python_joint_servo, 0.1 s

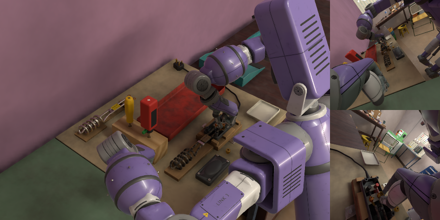R joints 129 11 -108 94 117 -106 -151, 401 -48 904, -3 0 -100, -63 -78 2, 0, tips 16 36 123, 16 56 125, 7 45 63, -10 43 56. L joints 109 106 -73 119 126 -73 -59, 329 359 982, 0 0 -100, -36 93 0, 0, tips 21 -44 80, 17 -46 124, 6 -44 75, -10 -40 66. Torso joints 375. Base. Camera -335 856 1926, 58 -50 -64, -64 -77 2
right.servo_j([2.255, 0.195, -1.882, 1.641, 2.043, -1.857, -2.636])
right.gripper.move(0.000)
right.move_thumb(0.016, 0.036, 0.123)
right.move_index(0.016, 0.056, 0.125)
right.move_middle(0.007, 0.045, 0.063)
right.move_ring(-0.010, 0.043, 0.056)
left.servo_j([1.905, 1.851, -1.282, 2.076, 2.207, -1.274, -1.030])
left.gripper.move(0.000)
left.move_thumb(0.021, -0.044, 0.080)
left.move_index(0.017, -0.046, 0.124)
left.move_middle(0.006, -0.044, 0.075)
left.move_ring(-0.010, -0.040, 0.066)
torso.move(0.375)
base.move(0.000, 0.000, 0.000)

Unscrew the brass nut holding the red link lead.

right.servo_j([2.256, 0.205, -1.883, 1.645, 2.034, -1.852, -2.637])
right.move_thumb(0.017, 0.041, 0.122)
right.move_index(0.017, 0.052, 0.124)
left.servo_j([1.905, 1.850, -1.281, 2.077, 2.206, -1.273, -1.029])
left.move_index(0.017, -0.047, 0.125)
left.move_ring(-0.010, -0.040, 0.067)
